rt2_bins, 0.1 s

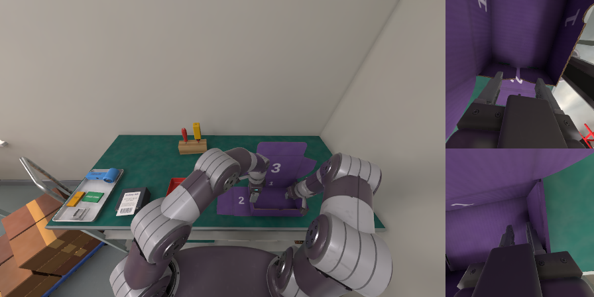R 414 -355 31, 30 0 -95, 0 -100 0, 28. L 399 -141 92, 0 -1 -100, -100 3 0, 71. Base. Head 1 44. Camera 22 2 761, 72 1 -70, 1 -100 0

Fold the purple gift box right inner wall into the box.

0 128 128 128 128 128 128 174 128 128 128 128 128 128 60 128 128 128 128 128
